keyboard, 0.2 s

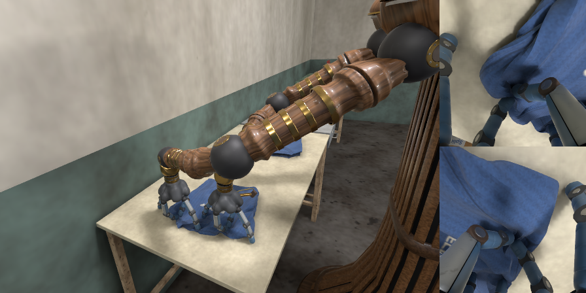R -11 676 772, -1 100 1, -62 0 -79, 0, tips 0 -10 174, 116 0 177, 0 8 172, -118 0 175. L -219 676 854, 0 100 1, 62 -1 78, 0, tips 0 11 174, 120 0 176, 0 -8 172, -117 0 176. Base. Camera 1492, -2 39 92, 100 6 0

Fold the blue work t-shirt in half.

R> r1 L> r1 index -4 0 1
